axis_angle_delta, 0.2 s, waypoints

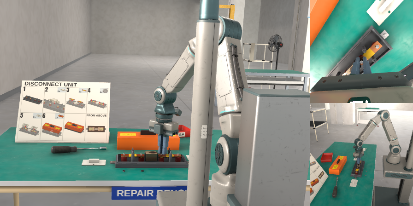R 441 165 901, -1 0 -100, -68 -73 0, 9. Base. Camera -860 358 1339, 98 -12 -18, -11 -99 4

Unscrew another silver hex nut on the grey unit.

position: 0.1 0.1 0.0; rotation: 0.01 -0.02 1.00 11.5; gripper: 0.0
base: 0.0 0.0 0.0
